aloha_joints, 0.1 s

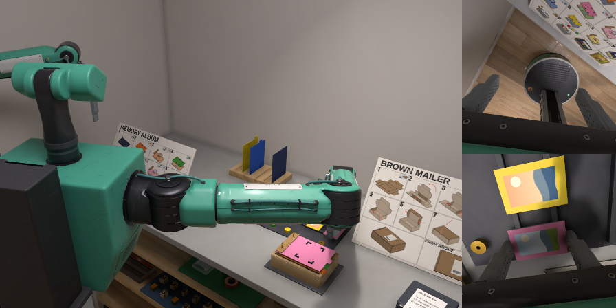R joints 92 80 -110 80 -87 71 -66, 510 -670 25, 0 0 -100, 91 -42 1, 75. L joints 135 48 -104 114 -55 96 -116, 454 211 394, 0 0 -100, 0 -100 0, 110. Torso joints 596. Base. Camera -703 -574 893, 87 20 -44, 22 -98 0
[2.351, 0.838, -1.823, 1.985, -0.969, 1.682, -2.026, 1.00, 1.599, 1.404, -1.927, 1.395, -1.511, 1.241, -1.151, 0.68, 0.596, 0.000, 0.000, 0.000]

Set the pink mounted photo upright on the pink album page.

[2.351, 0.838, -1.823, 1.985, -0.969, 1.681, -2.026, 1.00, 1.618, 1.416, -1.911, 1.410, -1.518, 1.275, -1.095, 0.59, 0.596, 0.000, 0.000, 0.000]
